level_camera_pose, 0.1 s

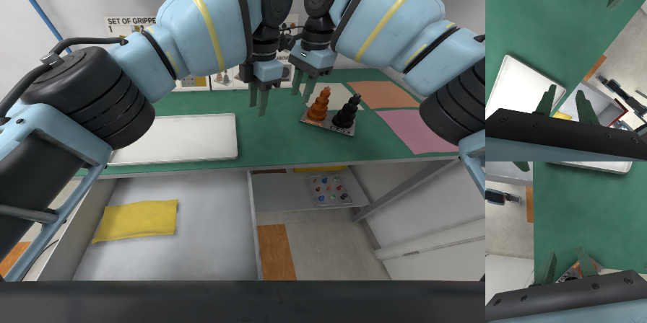R 168 249 448, 0 100 -1, -42 1 91, 38. L 38 251 390, 0 100 0, 42 0 -91, 38. Base. Head 0 52. Camera 1242, 0 78 62, 100 0 0
R542562362500600499458501591038 L510563348500600500542500409038 B500500500 E500500

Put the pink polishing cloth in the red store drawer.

L509563348 B502467496
